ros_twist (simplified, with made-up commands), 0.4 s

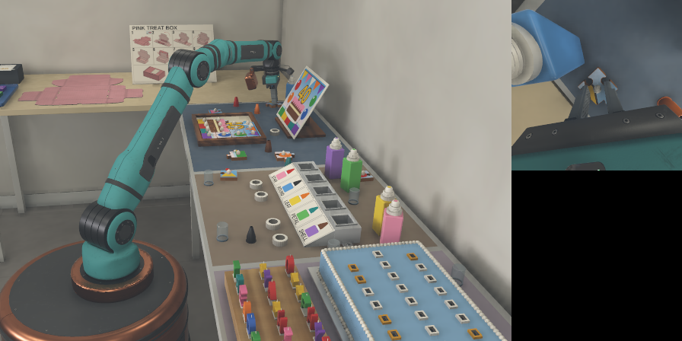R 856 604 27, 13 -1 -99, -49 -87 -6, 27. Base. Camera -8 -1494 710, 32 85 -41, 94 -34 2

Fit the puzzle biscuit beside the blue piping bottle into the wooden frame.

twist: {linear: {x: -0.002, y: 0.000, z: 0.000}, angular: {x: -0.01, y: 0.01, z: 0.00}}
gripper: {position: 0.009}
cmd_vel: {linear: {x: 0.000, y: 0.000}, angular: {z: 0.000}}
